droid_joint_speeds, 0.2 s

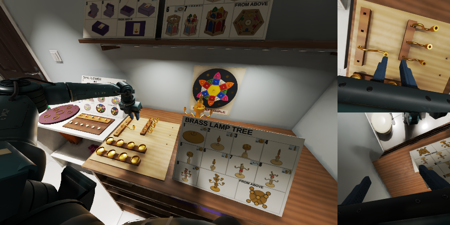R joints 157 70 -125 100 -64 115 -151, 349 -400 416, -1 0 -100, 0 100 0, 110. L joints 106 67 -119 87 -91 66 31, 513 452 139, 21 7 -98, 18 -98 -4, 28. Torso joints 410. Base. Head 25 35. Camera 109 37 555, 74 35 -57, 42 -91 0

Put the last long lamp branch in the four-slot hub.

[0.00, 0.00, 0.00, 0.00, 0.00, 0.00, -0.01, 0.00, -0.31, 0.03, -0.05, -0.20, -0.08, -0.35, -0.16, 0.74, 0.000, 0.000, 0.000, 0.00, 0.00, 0.00]
